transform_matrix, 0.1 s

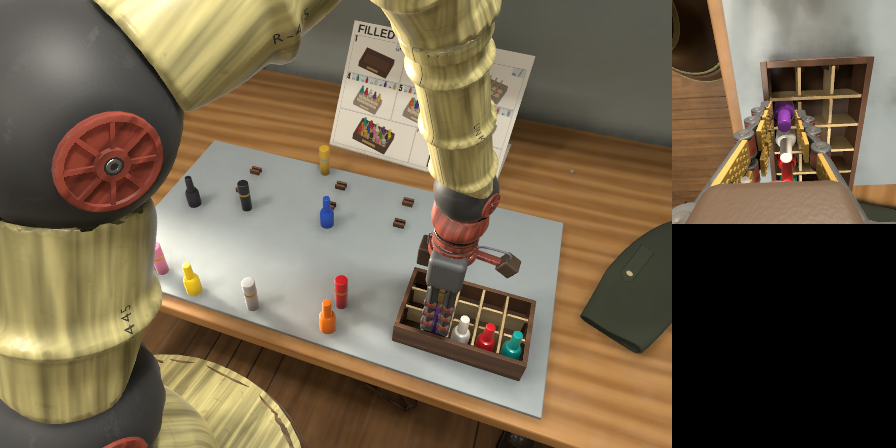R 490 -167 91, 0 0 -100, 100 10 0, 27. Base. Camera -22 -247 820, 61 32 -72, 45 -89 -1
matrix: -0.098 0.995 0.001 0.490 0.995 0.098 -0.002 -0.167 -0.002 0.001 -1.000 0.091; gripper: 0.027
base: 0.000 0.000 0.000

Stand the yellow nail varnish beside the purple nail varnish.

matrix: -0.098 0.995 0.001 0.490 0.995 0.098 -0.002 -0.167 -0.002 0.001 -1.000 0.102
